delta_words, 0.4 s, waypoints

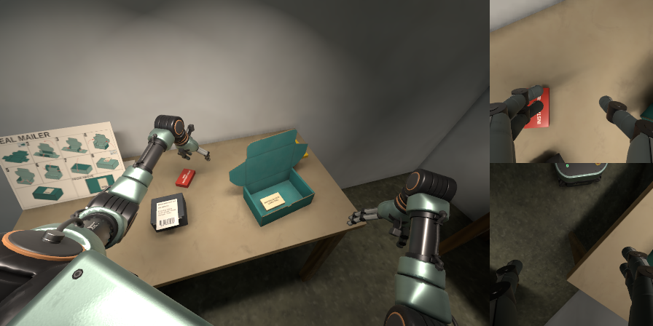R 413 617 302, -8 100 1, -86 -8 51, 126, tips 0 -75 146, 12 74 147, -12 74 147. L -201 609 634, 19 92 34, 95 -8 -29, 74, tips 0 46 145, 12 -45 147, -12 -46 147. Base. Camera 750, 0 71 70, 100 0 0

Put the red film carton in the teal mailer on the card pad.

Rt500500500i500500500m500500501 L left 77 down 27 near 8 tipaway 1 ccw 4 tipleft 5 open 1t500500500i500499500m500500500 B500500500
